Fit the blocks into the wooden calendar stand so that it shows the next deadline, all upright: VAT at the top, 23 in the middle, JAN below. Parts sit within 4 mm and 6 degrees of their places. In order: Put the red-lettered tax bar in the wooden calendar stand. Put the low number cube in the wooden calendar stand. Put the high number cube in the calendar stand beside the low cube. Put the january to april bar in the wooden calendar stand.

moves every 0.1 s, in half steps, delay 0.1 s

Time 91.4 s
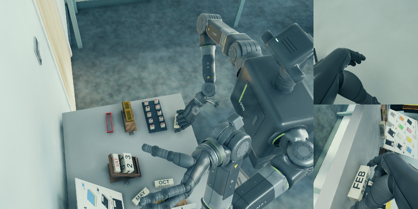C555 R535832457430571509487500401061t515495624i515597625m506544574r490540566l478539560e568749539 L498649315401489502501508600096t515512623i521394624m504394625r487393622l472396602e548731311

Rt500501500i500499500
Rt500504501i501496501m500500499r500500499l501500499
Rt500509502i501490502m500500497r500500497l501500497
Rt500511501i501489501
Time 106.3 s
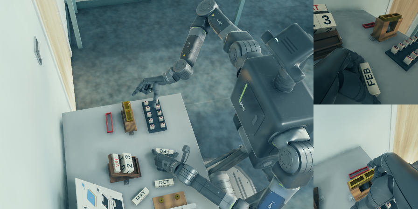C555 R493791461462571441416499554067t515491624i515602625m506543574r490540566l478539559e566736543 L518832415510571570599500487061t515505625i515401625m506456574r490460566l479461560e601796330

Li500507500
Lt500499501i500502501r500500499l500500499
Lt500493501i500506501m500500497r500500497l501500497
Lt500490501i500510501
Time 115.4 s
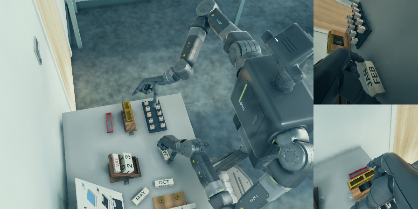C555 R493791461462571441416499554067t515491624i515602625m506543574r490540566l478539559e566736543 L517831416460590484538500408065t515507624i515398625m507457574r490460566l478461560e577787329

Lt500489500i500511500
Lt499500500i501500500
Lt500496501i501504502m500500499r500500498l500500498
Lt500491501i500509502m500500497r500500497l501500497
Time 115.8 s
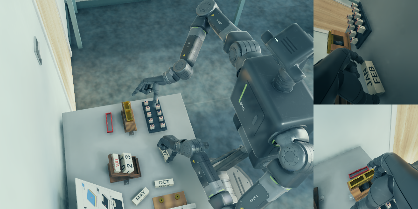C555 R493791461462571441416499554067t515491624i515602625m506543574r490540566l478539559e566736543 L517831416460590484538500408054t515500625i515405625m507457574r490460566l478461560e577787329

Lt501489501i500511501
Lm500500497r500500497l501499497
Lm500500497r500500497
Lt500489501i500510501m500500497l500500498
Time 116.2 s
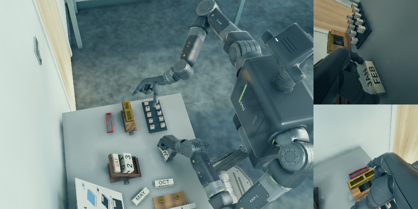C555 R493791461462571441416499554067t515491624i515602625m506543574r490540566l478539559e566736543 L517831416460590484538500408052t515498625i515407626m507456570r490460562l479460556e577787329

Lm500500497r500500497l500500498
Lm500500497l500500498
hold
L501490498t501485500i501515501m500500497r500499498l500499498
L502474499t501484500i501516501
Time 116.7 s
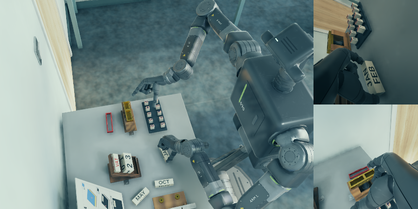C555 R493791461462571441416499554067t515491624i515602625m506543574r490540566l478539559e566736543 L518831415460590483538500408051t515498625i515407626m507456566r490460559l479460553e577787329

L495456495499502502500m500499498r500499498l500499498
L483442485500506508500r500499499
L464444472497508518500
L445456458497512526500
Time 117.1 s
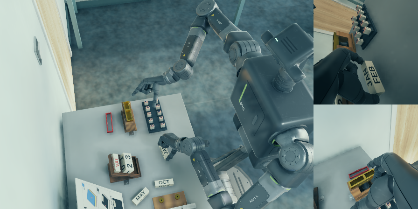C555 R493791461462571440416499554067t515491624i515602625m506543574r490540566l478539559e566736543 L516823414457589484536501407051t515497625i515407626m507456563r490459557l478459551e574784326

L433470451496514530500m500499499r499499499
L427476447496516530500
L433480451496514530500
L441484457497512526500
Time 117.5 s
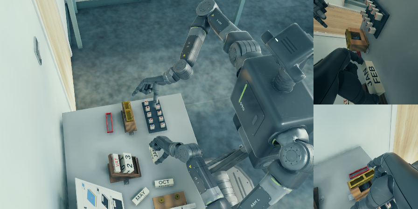C555 R493791461462571441416499554067t515491624i515602625m506543574r490540566l478539559e566736543 L502816405439578487527504404052t515497625i515407626m507455562r490458556l478459551e572778318

L451494466499510520500
L459502474498506514500
L471512484500504508500
L480516490499502504500
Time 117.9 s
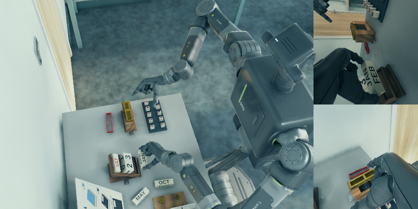C555 R493791461462571441416499554067t515491624i515602625m506543574r490540566l478539559e566736543 L492816399429570489521506402052t515497625i515407626m507455562r490458556l478459551e572775315

L487514494
hold
hold
hold
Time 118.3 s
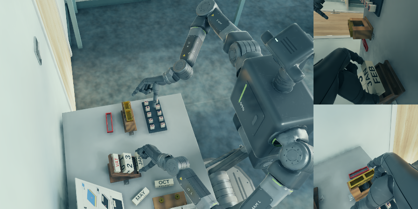C555 R493791461462571441416499554067t515491624i515602625m506543574r490540566l478539559e566736543 L490818399428569490520506402052t515497625i515407626m507455562r490458556l478459551e571775315

hold
hold
hold
L502498499
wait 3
L496506499
L490514497
L488520497
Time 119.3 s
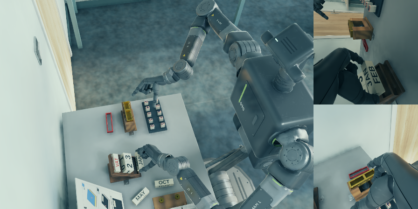C555 R493791461462571441416499554067t515491624i515602625m506543574r490540566l478539559e566736543 L489819399428569489520506402052t515497625i515407626m507455562r490458556l478459551e571776316

L489518495499498502500
L491514495
L493508494
L494502490
